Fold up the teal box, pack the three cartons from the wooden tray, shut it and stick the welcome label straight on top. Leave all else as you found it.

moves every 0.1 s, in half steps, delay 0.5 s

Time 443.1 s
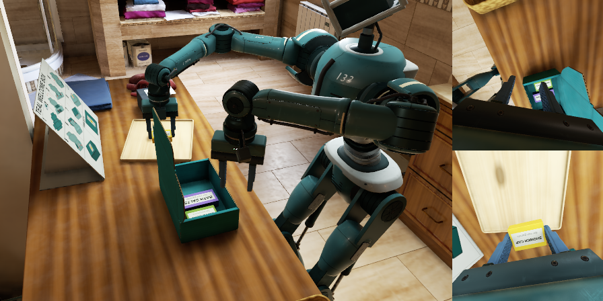C533 R451669529499600500598501521064e496602589 L508637424500600500401500516050e577579397

R524516380498490500500
R517534395498490500500
R508564432
R499590471
R493592495
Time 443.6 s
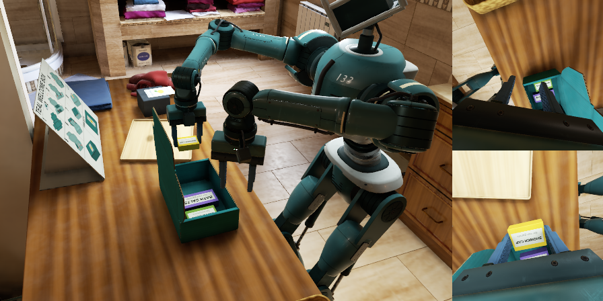C533 R472663506500600501595500530064e495598577 L508637424500600500401500516050e578579398

R494578499
R496556499
R498538500500500500512
R500518500
hold
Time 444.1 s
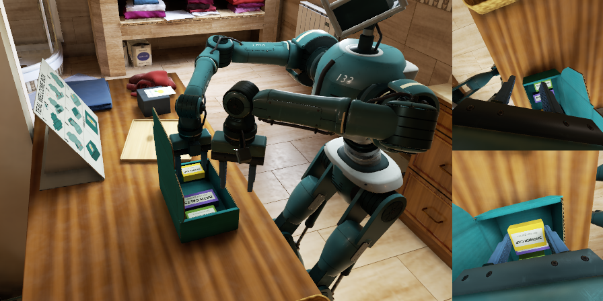C533 R476675484500600501593500536064e494605556 L508637424500600500401500516050e578579398

hold
hold
hold
R502466502
R504428503
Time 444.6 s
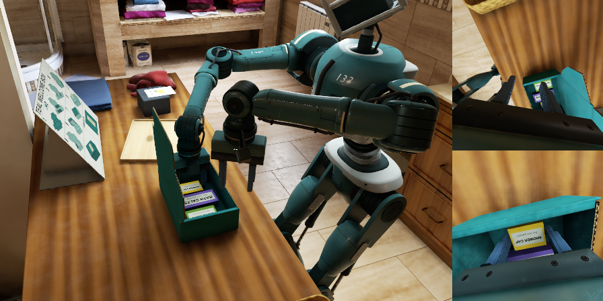C533 R475688484500600500593500536073e495613554 L508637424500600500401500516050e578579398

R504394501500500502500
R504382503499498504497e503430517
R498374502495500513500
R492372501491500525494
R486372501488500532500
R482370499485500536497
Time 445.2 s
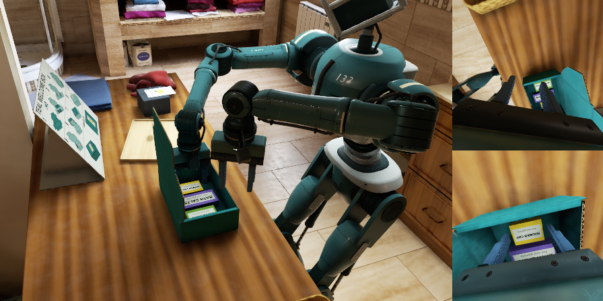C533 R476681484500600500593500536076e494609555 L508637424500600500401500516050e578579398

R480370498485500538500
R476374498487500538500
R455392488488500532500
R435418480489500524500
R429456475495500515500
